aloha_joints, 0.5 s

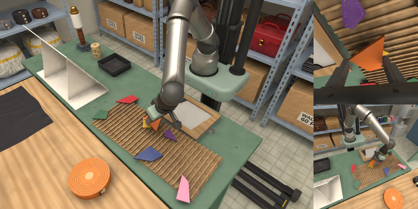R joints -2 38 29 92 -39 76 -37, 546 114 817, -6 -43 -90, 99 -15 1, 61. Torso joints 358. Base. Camera 959 547 1481, -50 -51 -70, -70 71 -2
[-0.034, 0.655, 0.502, 1.599, -0.682, 1.322, -0.638, 0.55, 0.358, 0.000, 0.000, 0.000]

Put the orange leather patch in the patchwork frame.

[-0.026, 0.587, 0.414, 1.687, -0.250, 1.378, 0.051, 0.52, 0.358, 0.000, 0.000, 0.000]
